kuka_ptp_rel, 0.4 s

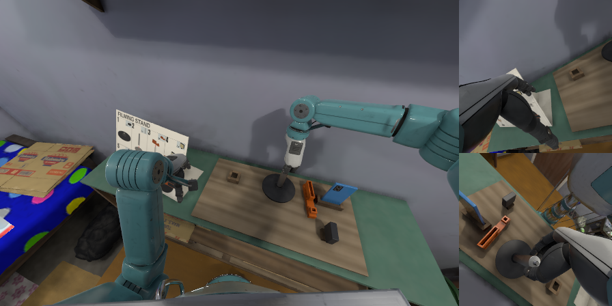R joints 93 39 -101 86 100 -83 -115, 487 -241 193, 40 -14 -91, -85 30 -43, 24, tips 15 26 124, 21 67 125, 4 65 126. L joints 17 -8 -19 138 -16 -116 7, 392 131 236, 0 0 -100, -100 1 0, 96, tips 15 12 123, 21 -106 124, 4 -106 125. Torso joints 384. Base. Camera 124 -3 640, 69 -2 -73, -3 -100 0

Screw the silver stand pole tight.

R: PTP_REL {A1 0.00, A2 1.54, A3 -0.11, A4 -0.72, A5 0.05, A6 9.27, A7 44.66}
R: GRIP(9.0)
R: SET_thumb({thumb_x 1.4, thumb_y 3.3, thumb_z -0.8})
R: SET_index({index_x 0.2, index_y -1.5, index_z -1.1})
R: SET_middle({middle_x -0.3, middle_y -1.1, middle_z -0.4})
L: PTP_REL {A1 -0.09, A2 0.02, A3 -0.01, A4 0.05, A5 0.00, A6 0.05, A7 0.00}
